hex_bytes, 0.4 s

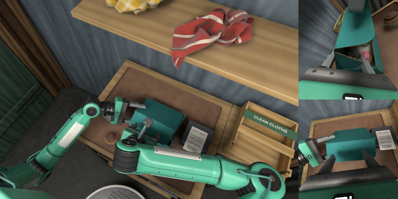R 0 689 235, 26 75 60, 92 0 -40, 82. L -30 771 340, 93 37 2, -29 76 -58, 70. Base. Camera 901, 1 88 47, 100 -1 0

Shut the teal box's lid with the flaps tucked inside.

8037FE7FC7FA7F87F94E4800800800800800800646800800800
